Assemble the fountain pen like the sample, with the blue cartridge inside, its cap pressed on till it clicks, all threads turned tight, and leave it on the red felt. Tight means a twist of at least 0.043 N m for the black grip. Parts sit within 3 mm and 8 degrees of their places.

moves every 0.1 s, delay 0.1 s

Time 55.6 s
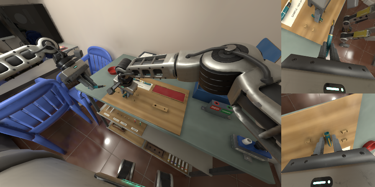C547 R479601343487596526414476546014e544526291 L443580335555582486474500403013e381542279 E514547

hold
R500498500
R501489500
R504480500 L502500500499500500500
R515477500501503502500 L513500497496496501500
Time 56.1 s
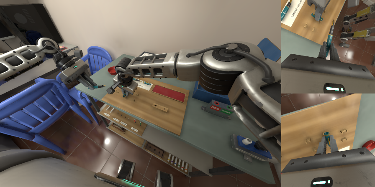C547 R479599343487596526414476545013e544525291 L443580335555582486474500403013e381542279 E514547

R528479501503505504500 L526501494493492502500
R537485501504506505500 L540501491490488503500
R541491500504507505500 L548501490487485504500
R541494500504507505500 L551502489486483504500
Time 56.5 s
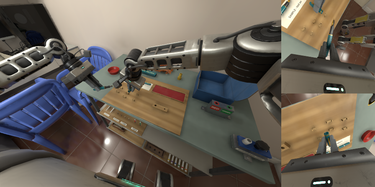C547 R490591343485594531418470549013e557517291 L454580333555582483485490402013e384546283 E514547

R541494500504507505500 L551502489486483504500
R541494500504507506500 L551501488486483504500
R542494500504507506500e538490486 L551501488486483504500
R542493500504507505500 L551501489487483504500
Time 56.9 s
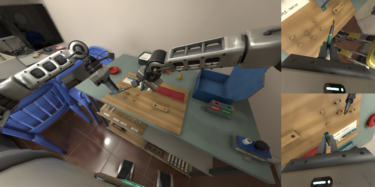C547 R508588343481590539427460556013e576512287 L476581328554582480511469405013e394554293 E514547

R541493500504507505500 L551501489487483503500
R541494500504507505500 L551501488486483503500
R542494500504507505500 L551501489486483504500
R541493500504507505500 L550501491487484504500
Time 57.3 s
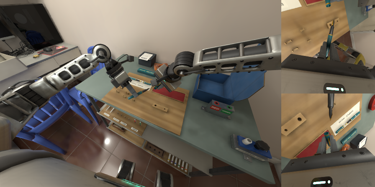C547 R526585343478586547437451560013e592510279 L498582323554581477535453419013e408560302 E514547

R538494500503507505500 L546501494489486503500
R523496496502505503500 L536501502493491502500
R507498492502503502500 L524500510497496501500
R499499494 L512500508
